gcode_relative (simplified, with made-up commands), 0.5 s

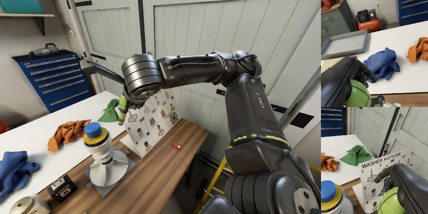R 430 -155 1142, 26 29 -92, 80 -60 4, 47, tips 15 4 124, 15 89 125, 6 44 74, -10 40 66, -22 39 60. L 503 247 1062, 20 -28 -94, -82 -57 -1, 18, tips 15 -23 124, 15 -70 126, 6 -43 74, -10 -41 66, -22 -39 60. Base. Head -37 35. Camera 92 -53 1401, 65 -49 -58, -60 -80 0

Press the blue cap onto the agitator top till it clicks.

T1 G91 G1 X-0.6 Y-1.3 Z-0.1 A0.0 B0.0 C0.0 S47.2
T2 G91 G1 X0.3 Y0.4 Z-0.2 A0.0 B0.0 C0.0 S18.6
